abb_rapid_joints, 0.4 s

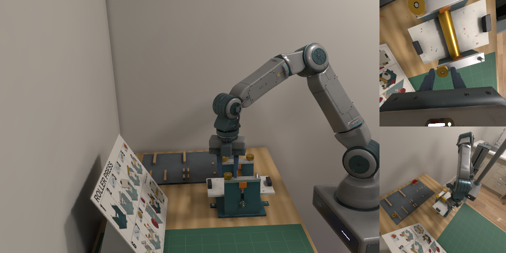R joints 42 28 62 99 154 -69 137, 538 32 163, 0 0 -100, -94 35 0, 37. Torso joints 401. Base. Camera 790 1139 753, -11 -93 -35, -99 14 -4
MoveAbsJ [42.2,28.3,62.2,98.6,153.7,-69.5,137.2], vmax, fine, tool0;
g_MoveTo 37.4;
Set_torso [401.0];
Set_base [0.0,0.0,0.0];

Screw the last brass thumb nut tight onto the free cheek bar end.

MoveAbsJ [42.5,27.4,62.7,96.9,154.7,-71.5,136.4], vmax, fine, tool0;
